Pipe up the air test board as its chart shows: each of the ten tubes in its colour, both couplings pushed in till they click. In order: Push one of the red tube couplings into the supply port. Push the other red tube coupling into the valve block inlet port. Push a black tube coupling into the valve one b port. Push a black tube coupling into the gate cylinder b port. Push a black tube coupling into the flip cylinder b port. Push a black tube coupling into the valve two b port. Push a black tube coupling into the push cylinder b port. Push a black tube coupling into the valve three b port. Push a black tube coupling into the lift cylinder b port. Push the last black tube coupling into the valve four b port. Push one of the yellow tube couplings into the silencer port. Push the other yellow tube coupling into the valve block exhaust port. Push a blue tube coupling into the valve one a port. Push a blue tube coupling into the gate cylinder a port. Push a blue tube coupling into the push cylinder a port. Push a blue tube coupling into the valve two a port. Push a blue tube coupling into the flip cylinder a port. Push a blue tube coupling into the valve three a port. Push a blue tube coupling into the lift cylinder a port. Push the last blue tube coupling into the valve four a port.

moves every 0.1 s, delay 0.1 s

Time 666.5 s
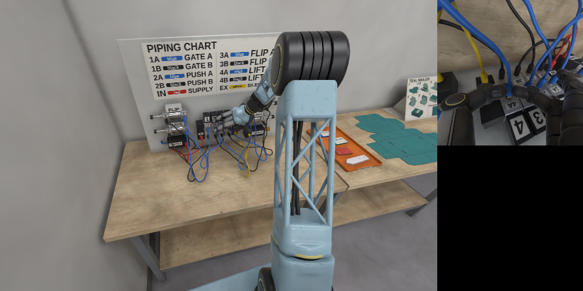C539 R514645461453582532413461471006t500483659i530595676m500512660r470594677e540526342 E484540

R499502498500499500500m500501500
R498505495500498500500m500500499
R498506493501498500500m500500499
R498505493501498500500t500497500m500502500e499499498
R499502495t500494500m500505500e498499499
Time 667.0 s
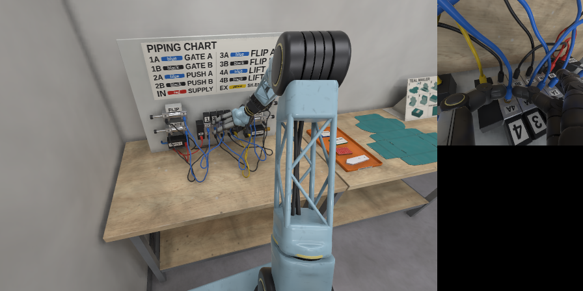C539 R513647459452582531413461468008t500481658i530595676m500513660r470594677e540526341 E484540

Rt500494500e499500500
Rt500497500m500503500
Rt500505499i500530481m500498500r500531480
R500500500t500508499m500495500
Rm500495500
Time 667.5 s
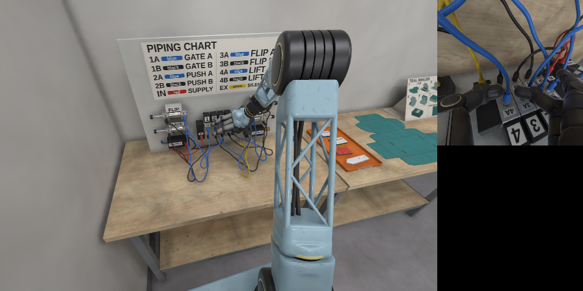C539 R513647458452582531414461468014t500478658i530610669m500516660r470608669e540526341 E484540

Rt500501500m500495500
Rt500498500m500495500
Rm500495500
Rt500505498i500499501m500493496r500498502
Rt500510496i500494505m500488492r500493506
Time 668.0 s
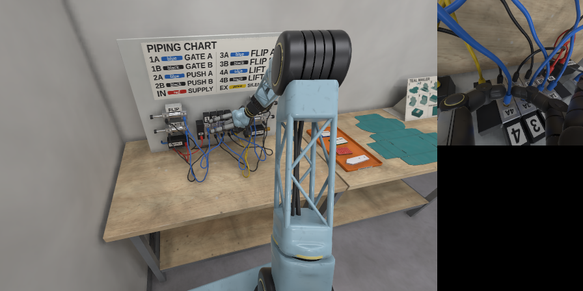C539 R513647458452582531414461468006t500480658i530624657m500510661r470624657e540526341 E484540

Ri500491508m500488492
Rt500509496i500491507r500492506
Rt500509496i500492506r500492506
Ri500492506m500487493r500492506
Ri500492505r500492505
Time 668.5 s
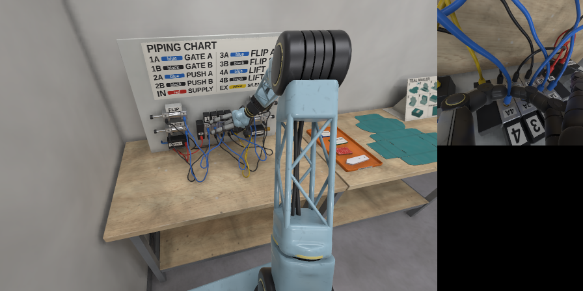C539 R513647458452582531414461468002t500483657i530613666m500509660r470614665e540526341 E484540

Ri500492505m500487492r500492505
Rt500509496i500495503r500492505
Ri500494503r500492505
R500499501i500495503r500492505
R499498502
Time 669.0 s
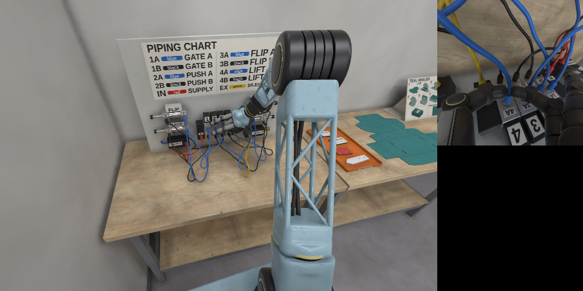C539 R513647458452582531414461468002t500484657i530603673m500509660r470602673e540526341 E484540

R499497503t500510495i500496502m500485491
R499497505t500511494i500498501m500482489r500499500
R498498506t500513493m500480487
R498498508t500514492i500498500m500478485
R497498509t500516491m500475483r500498501
